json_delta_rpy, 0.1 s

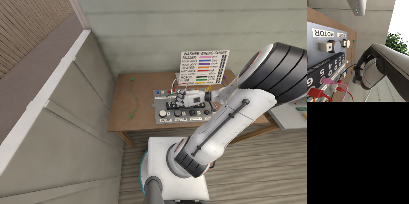R 470 -30 126, 70 46 -55, -51 86 8, 1, tips 23 50 154, 26 79 157, 9 64 88, -14 60 80, -31 59 72. Base. Head 0 56. Camera 11 156 751, 55 0 -83, 0 -100 0

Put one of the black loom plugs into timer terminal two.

{"arm": {"position": {"x": 0.1, "y": 3.9, "z": -17.3}, "rotation": {"roll": 0.6, "pitch": 0.3, "yaw": -0.3}}}
